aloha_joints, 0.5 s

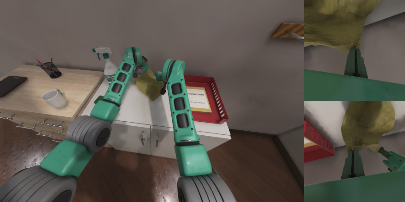R joints -27 65 8 34 158 77 165, 752 151 246, 60 31 -74, -39 92 7, 2. L joints 5 63 6 38 159 74 132, 843 315 230, 69 7 -72, 24 92 32, 2. Torso joints 164. Base. Head 23 52. Camera 270 28 661, 57 24 -79, 38 -92 0
[0.093, 1.095, 0.105, 0.672, 2.773, 1.300, 2.307, 0.02, -0.477, 1.131, 0.145, 0.600, 2.760, 1.340, 2.872, 0.02, 0.164, 0.000, 0.000, 0.000, 0.393, 0.906]

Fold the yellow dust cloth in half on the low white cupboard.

[0.112, 1.053, 0.115, 0.665, 2.720, 1.450, 2.363, 0.04, -0.511, 1.015, 0.167, 0.659, 2.741, 1.392, 2.886, 0.00, 0.164, 0.000, 0.000, 0.000, 0.393, 0.906]
